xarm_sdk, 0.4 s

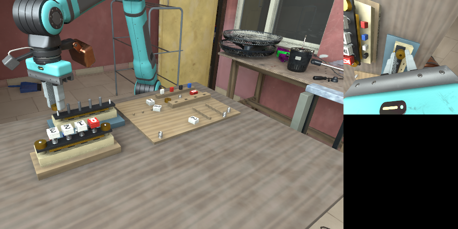R 393 -694 96, 0 0 -100, -97 -25 0, 24. Camera 1017 -971 402, -55 69 -47, 77 64 5
arm.set_servo_cartesian([393.4, -693.9, 96.0, 179.9, 0.3, -75.6])
arm.set_gripper_position(185)

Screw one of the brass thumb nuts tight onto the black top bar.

arm.set_servo_cartesian([394.2, -694.3, 93.3, 179.9, 0.3, -75.6])
arm.set_gripper_position(155)
